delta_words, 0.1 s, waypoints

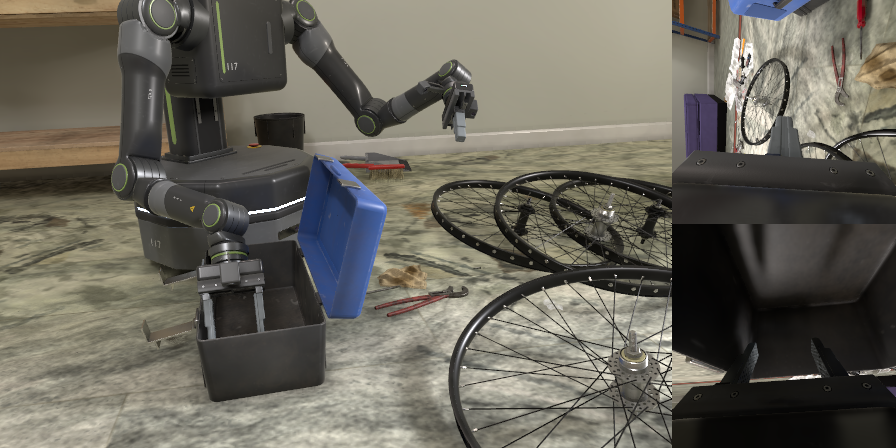R -181 436 714, 14 76 -63, 98 -1 21, 69. L 281 190 1139, -9 59 -80, -12 80 59, 0. Camera 536, -1 33 94, 100 4 0

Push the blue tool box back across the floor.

R right 4 near 20 L right 0 tipaway 0
